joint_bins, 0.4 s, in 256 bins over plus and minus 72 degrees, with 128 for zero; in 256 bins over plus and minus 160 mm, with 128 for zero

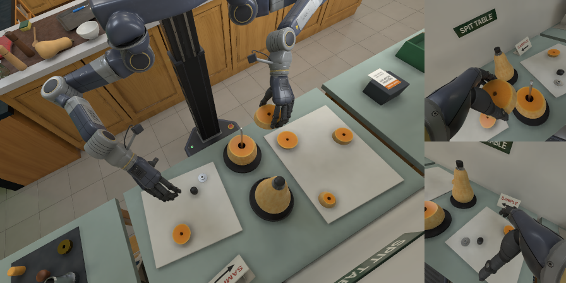R joints 92 81 -94 105 100 -51 3, 435 -313 218, -6 36 -93, 99 17 0, 96, tips 15 -31 112, 21 123 113, 4 124 114, -13 125 110, -29 118 91. L joints 61 97 -96 126 60 -47 77, 428 103 261, 0 -33 -94, -99 15 -6, 88, tips 15 4 125, 21 -97 126, 4 -100 126, -13 -96 122, -28 -97 106. Torso joints 635. Base. Camera 757 -198 866, -48 11 -87, 45 88 -14

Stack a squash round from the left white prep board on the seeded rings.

128 128 128 128 128 128 128 255 128 128 128 128 128 128 128 128 128 128 128 128 128 128 128 94 128 132 124 120 111 151 195 128 128 128 128 128 128 128 128 128 128 128 128 128 128 128 129 128 128 128
